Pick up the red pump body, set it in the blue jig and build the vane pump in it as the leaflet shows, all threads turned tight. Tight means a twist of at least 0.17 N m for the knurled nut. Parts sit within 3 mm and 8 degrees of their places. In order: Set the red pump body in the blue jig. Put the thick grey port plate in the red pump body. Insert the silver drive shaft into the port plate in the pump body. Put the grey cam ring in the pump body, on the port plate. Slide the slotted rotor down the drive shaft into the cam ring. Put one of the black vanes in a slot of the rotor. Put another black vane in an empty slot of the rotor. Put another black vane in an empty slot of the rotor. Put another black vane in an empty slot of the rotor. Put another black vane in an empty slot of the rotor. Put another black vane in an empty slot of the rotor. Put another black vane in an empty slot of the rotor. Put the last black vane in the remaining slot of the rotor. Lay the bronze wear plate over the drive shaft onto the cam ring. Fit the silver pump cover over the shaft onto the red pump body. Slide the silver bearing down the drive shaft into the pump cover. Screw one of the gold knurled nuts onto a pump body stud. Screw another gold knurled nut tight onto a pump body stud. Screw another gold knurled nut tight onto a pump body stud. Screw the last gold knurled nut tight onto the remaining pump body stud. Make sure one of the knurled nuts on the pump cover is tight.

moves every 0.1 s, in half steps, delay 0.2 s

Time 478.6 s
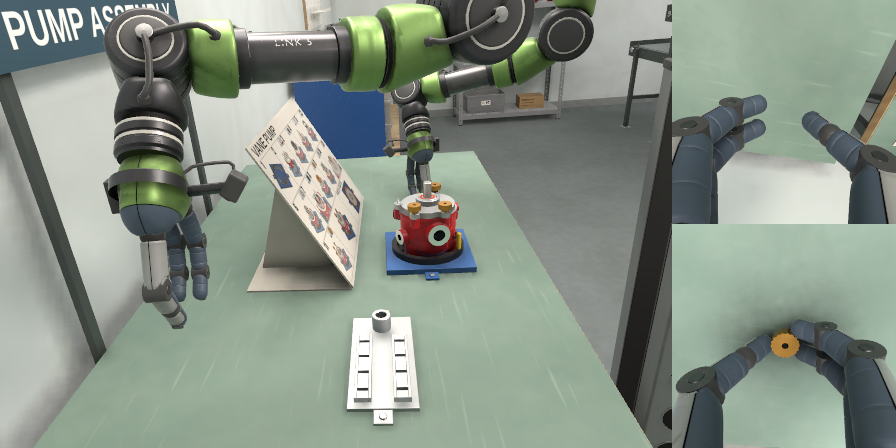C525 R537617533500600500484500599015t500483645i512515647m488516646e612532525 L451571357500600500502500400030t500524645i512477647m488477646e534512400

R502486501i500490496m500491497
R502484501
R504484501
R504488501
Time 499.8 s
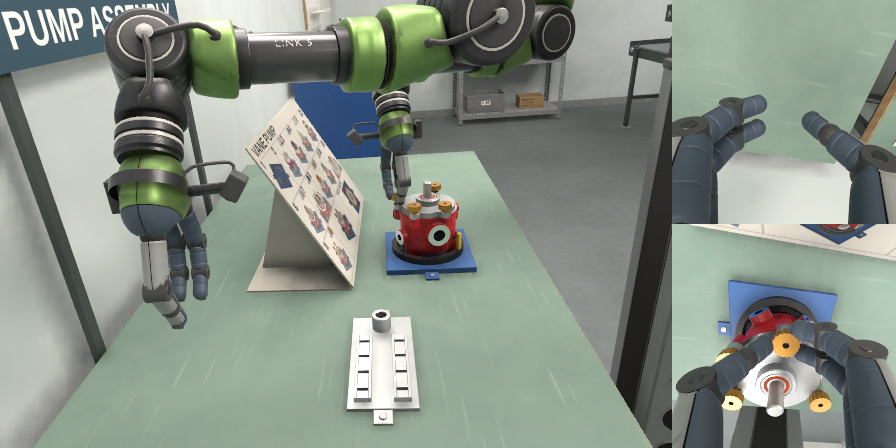C525 R517590466500600501506499600014t500483645i512514646m488515646e600531517 L451571357500600500502500400030t500524645i512477647m488477646e534512400

R503496500497542503500t500502500i500499500m500499500
R503496500497458503500t500499500i500501500m500501500
R504498501502394501500t500497500i500502500m500502500
R503498500502366501500t500497500i500503500m500504500
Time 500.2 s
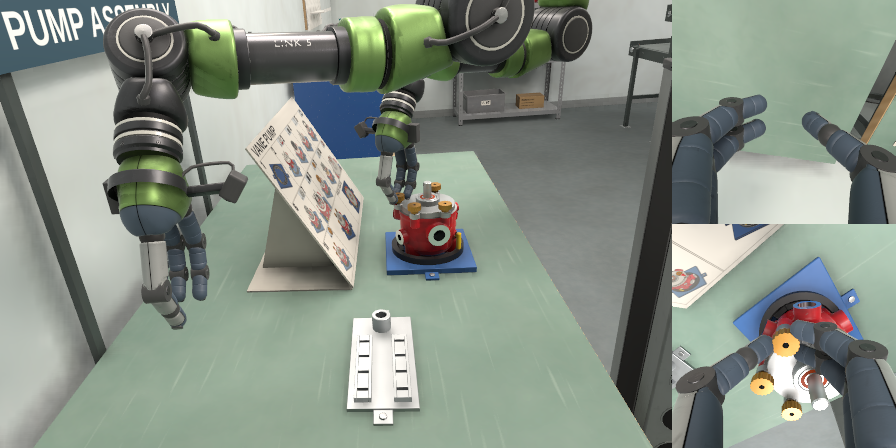C525 R517590467500600500551500586016t500482645i512515646m488516646e605531518 L451571357500600500502500400030t500524645i512477647m488477646e534512400

R503498500500358500500t500497500i500503500m500504500
R501498498498356499500t500499500i500501500m500501500
R503498500498356499500t500504499i500496499m500496499
R503496503498362499500t500502500i500497500m500498500
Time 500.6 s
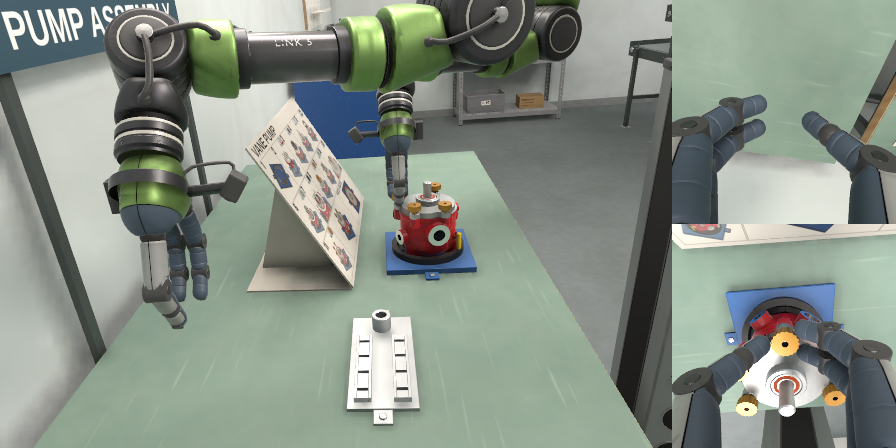C525 R518590466499600501485499599022t500479645i512518646m488519646e594529515 L451571357500600500502500400030t500524645i512477647m488477646e534512400

R504496501500400497500t500503501m500497501
R504496501500446497500t500499500i500501500m500501500
Rt500504499i500497499m500497499
Rt500508496i500493497m500493497
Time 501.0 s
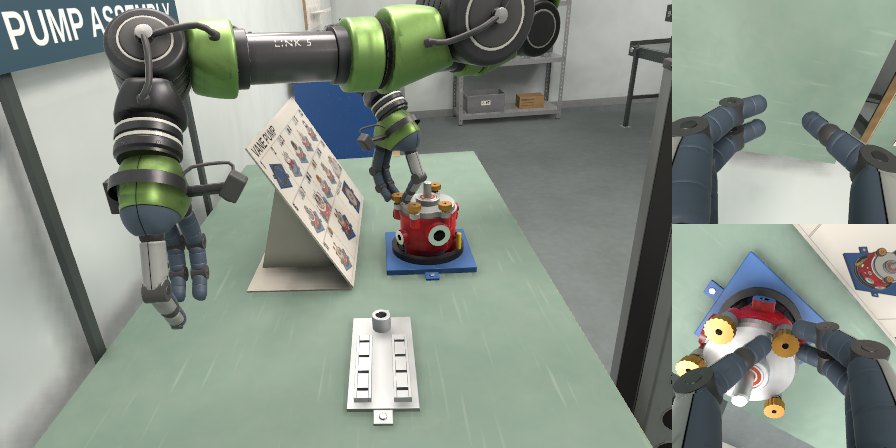C525 R518590466499600500425500566018t500481645i512516646m488517647e585526510 L451571357500600500502500400030t500524645i512477647m488477646e534512400

Rt500510496i500491497m500491497
Rt500505498i500495498m500494498
R502498501500524500500i500494498m500494498
R502498501500568500500
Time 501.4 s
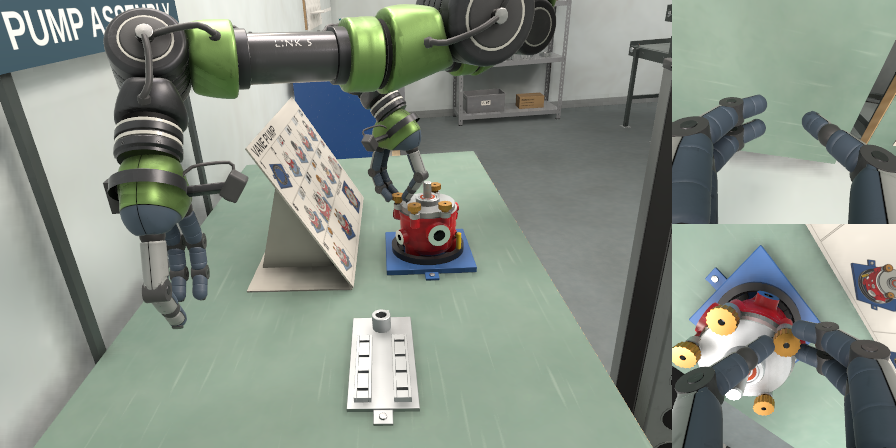C525 R518590466500600500422500562015t500484644i512515646m488516646e584526510 L451571357500600500502500400030t500524645i512477647m488477646e534512400

R502498501500610500500
R503498503500634500500
R503498503499642502500
R503498503499644502500t500507498m500494498
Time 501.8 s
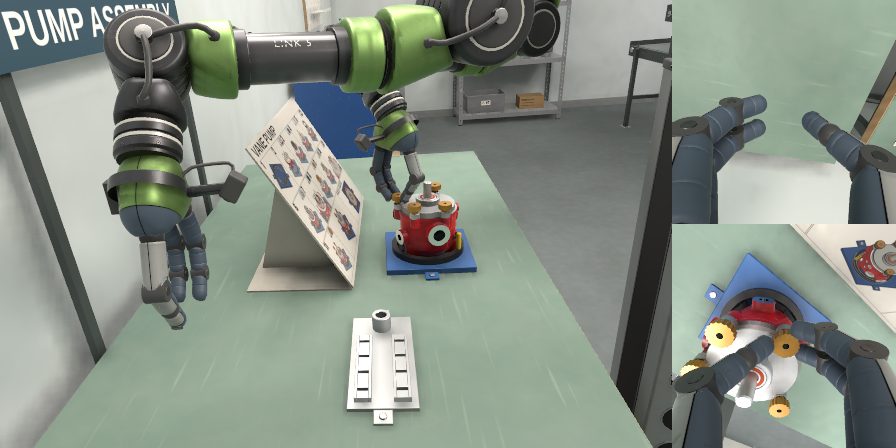C525 R517590466500600501462499592015t500483644i512514645m488516646e591528514 L451571357500600500502500400030t500524645i512477647m488477646e534512400

R503498500499644502500t500509497i500494498m500493498
R503498500497642503500t500510497i500493498m500493498
R503498500497600503500t500505498i500496499m500496499
R504498501497514503500t500500499i500499500m500499500
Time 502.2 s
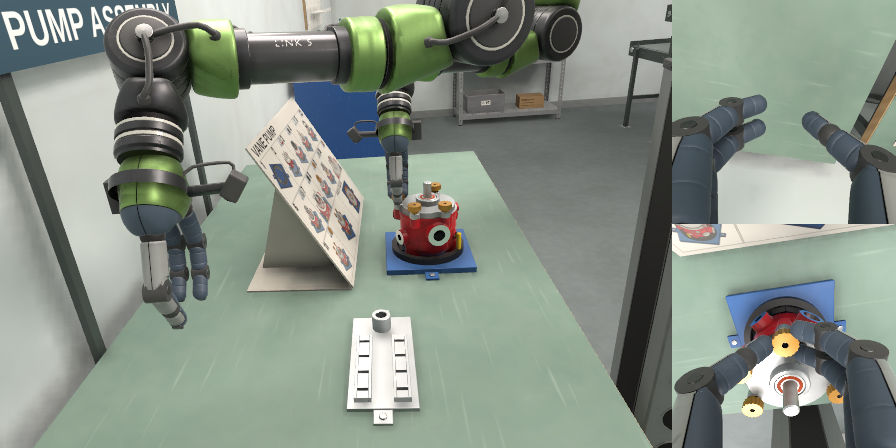C525 R517590467501600501542498591014t500483644i512514646m488515646e603531517 L451571357500600500502500400030t500524645i512477647m488477646e534512400

R504498501499434502500t500498500i500501500m500501500
R504498501502382501500t500497500i500502499m500503499
R503498500499362502500t500498500i500503499
R501498498499356502500m500503500
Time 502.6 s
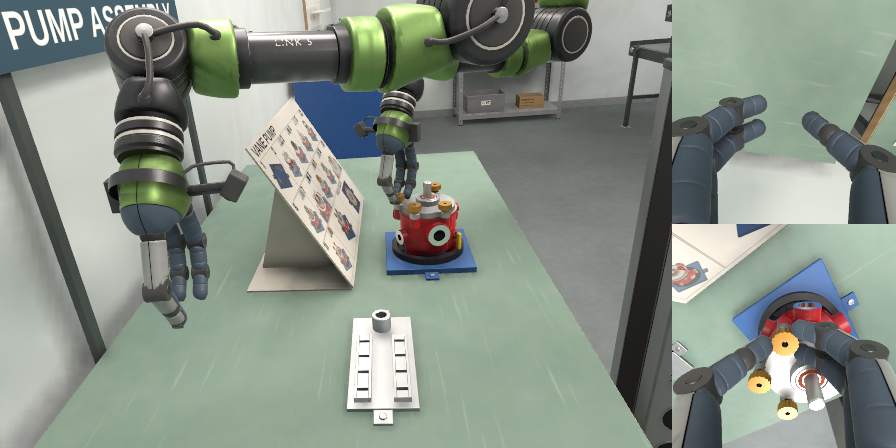C525 R518590467501600500539499592018t500481644i512516646m488516646e602531517 L451571357500600500502500400030t500524645i512477647m488477646e534512400

R501498498497356500500t500502501i500499501m500498501
R503498500498354499500m500498501
R504496501500390497500t500502501m500497501
R504496501500474497500t500499500i500500501m500499500
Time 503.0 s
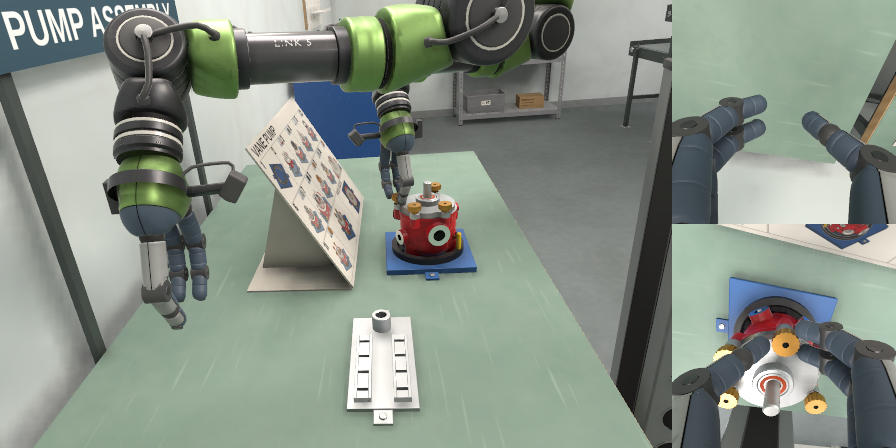C525 R517590466499600500460499591020t500480645i512517646m488518646e590528513 L451571357500600500502500400030t500524645i512477647m488477646e534512400

R502498501501560498500t500504499i500497499m500496499
R503498503500616500500t500509496i500493497m500493497
R503498503500638500500t500511496i500492497m500491497
R503496503497644500500t500508497i500495498m500493497
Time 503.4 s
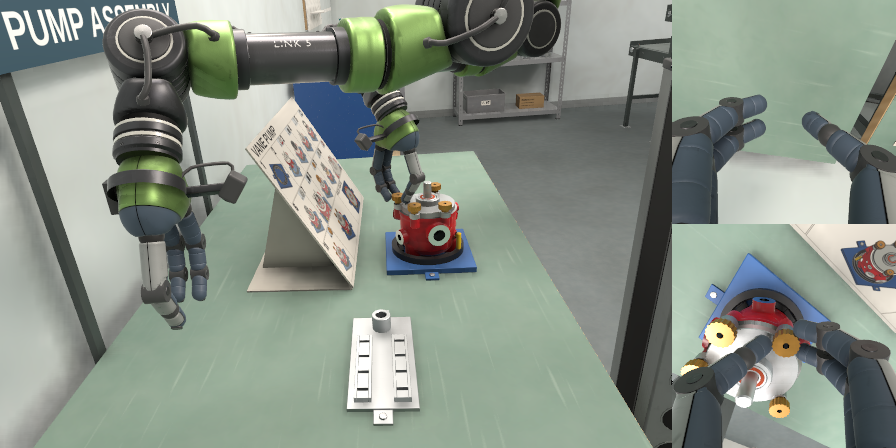C525 R517590466500600500450499586016t500482645i512515646m488516647e591528513 L451571357500600500502500400030t500524645i512477647m488477646e534512400

R502496501497644500500t500509497i500494498m500493497
R503496500499642502500
R503496500497614503500t500506498i500496499m500495499
R503496500497534503500t500501500i500499500m500499500
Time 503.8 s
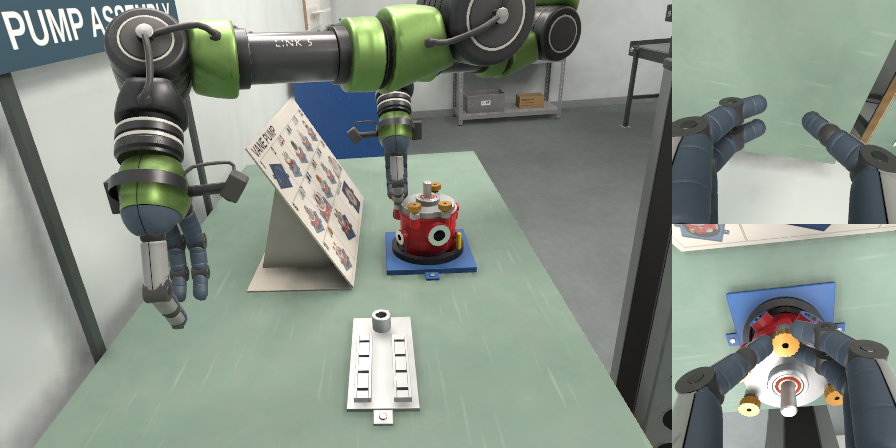C525 R517590467501600501529499596014t500483644i512514645m488515646e603531517 L451571357500600500502500400030t500524645i512477647m488477646e534512400

R504496501497450503500t500499500i500501500m500501500
R504498501502390501500t500497500i500502500m500502500
R503500500502364501500t500497500i500503500m500504500
R501498498499356502500
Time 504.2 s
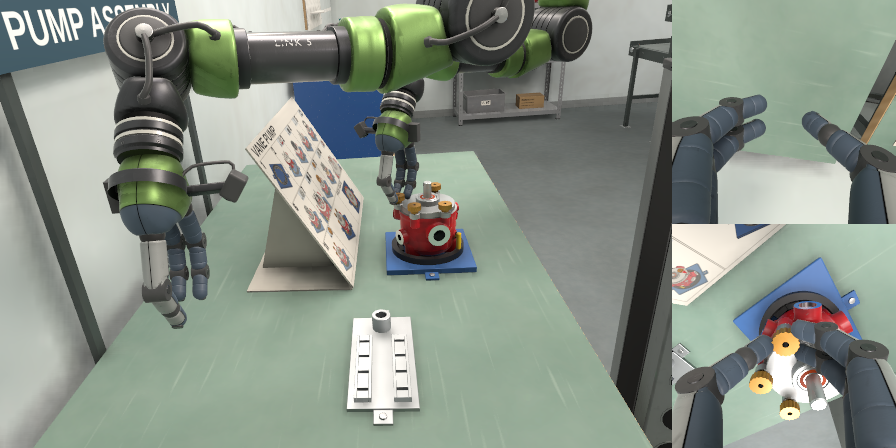C525 R518590467500600500543500590017t500481645i512515646m488516646e603531517 L451571357500600500502500400030t500524645i512477647m488477646e534512400

R501498498497356500500m500500501
R502496501498356499500t500504499i500496499m500495499
R504496501500376497500t500509498i500492498m500491498
R504496501500456497500t500503501i500498501m500498500
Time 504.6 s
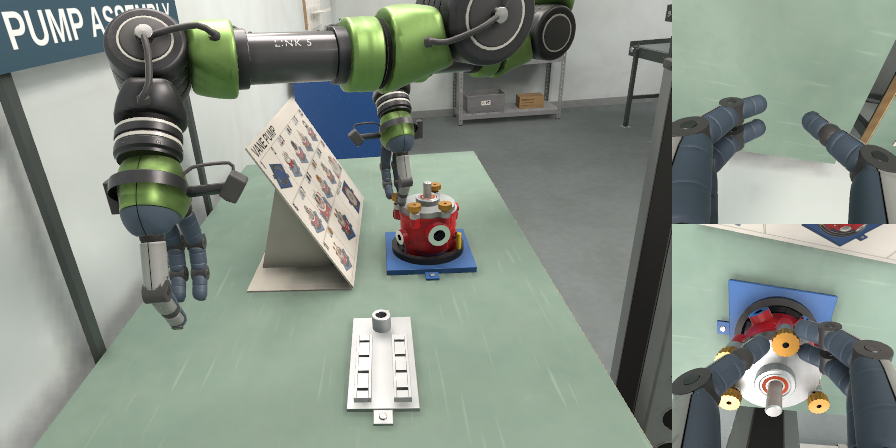C525 R517590466499600500454499589020t500480645i512517646m488518647e591528513 L451571357500600500502500400030t500524645i512477647m488477646e534512400

R503498500500544497500t500499501i500501501
R502498501500610500500t500503499i500497499m500495498
R503498503500636500500t500506497i500495497m500493497
R503498503499644502500t500507497i500495498m500491497
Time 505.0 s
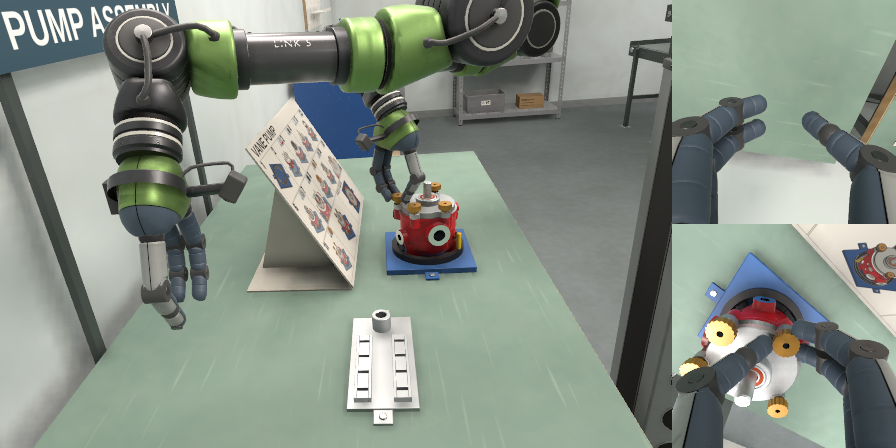C525 R517590466500600500446500584017t500482645i512515647m488517647e590528513 L451571357500600500502500400030t500524645i512477647m488477646e534512400

R504498501497644500500t500508497i500495498m500491497
R504498501499642502500t500509496i500495498
R503496500497626503500t500507498i500496499m500493498
R504496498497552503500t500502499i500499499m500498499
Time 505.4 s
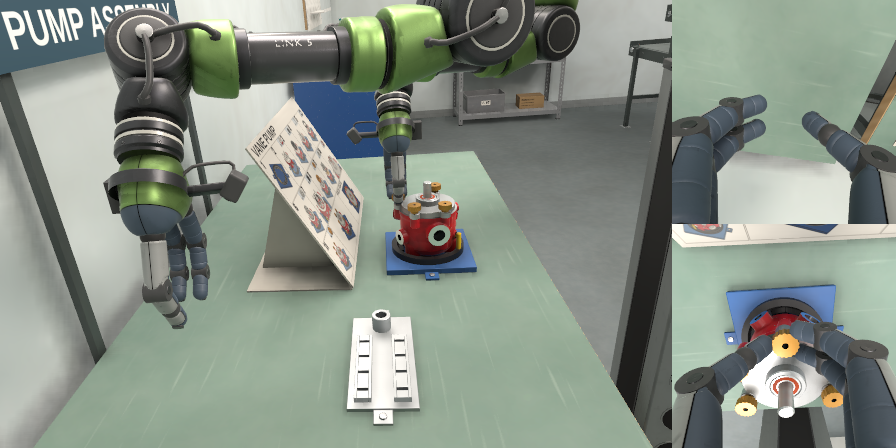C525 R517590467501600501534499594015t500482644i512513645m488515646e602531517 L451571357500600500502500400030t500524645i512477647m488477646e534512400

R504496498497466503500t500499500i500501500m500501500
R506498500499398502500t500498500i500502500m500502500
R503498500500368500500t500497500i500503500m500504500
R501498498500358500500
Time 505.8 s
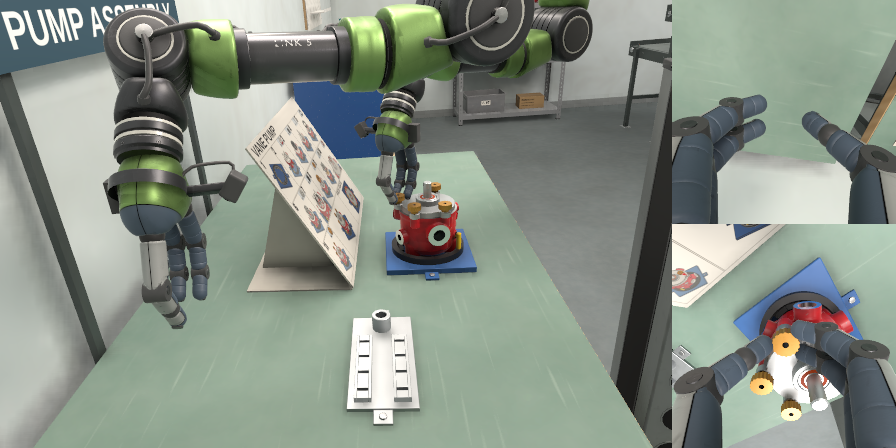C525 R518590467500600500537500593018t500481644i512515646m488517646e603531518 L451571357500600500502500400030t500524645i512477647m488477646e534512400

R500498500500356500500t500501501i500499501m500497500
R502498501498356499500t500503501i500502501m500496500
R503496503498366499500
R504496501498438499500t500501500i500499500m500499500
